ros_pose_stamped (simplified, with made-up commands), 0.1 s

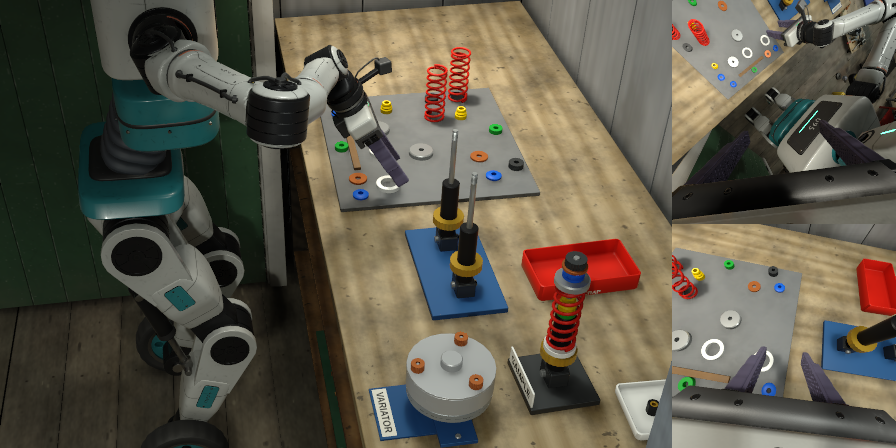R 448 -246 84, 50 -1 -86, -1 -100 1, 64. L 276 92 466, -28 -31 -91, -51 -76 41, 128. Base. Camera 76 -1685 1124, 14 77 -62, 98 -18 -1
right_pose: {position: {x: 0.4475, y: -0.2456, z: 0.0839}, orientation: {x: 0.966, y: -0.005, z: 0.260, w: 0.005}}
right_gripper: {position: 0.0640}
left_pose: {position: {x: 0.2762, y: 0.0916, z: 0.4663}, orientation: {x: 0.933, y: -0.290, z: -0.088, w: 0.195}}
left_gripper: {position: 0.1280}
base: {forward: 0.0000, left: 0.0000, turn_left: 0.000}

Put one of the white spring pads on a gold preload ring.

right_pose: {position: {x: 0.4464, y: -0.2123, z: 0.0762}, orientation: {x: 0.965, y: 0.034, z: 0.261, w: -0.010}}
left_pose: {position: {x: 0.2762, y: 0.0918, z: 0.4663}, orientation: {x: 0.933, y: -0.290, z: -0.088, w: 0.195}}
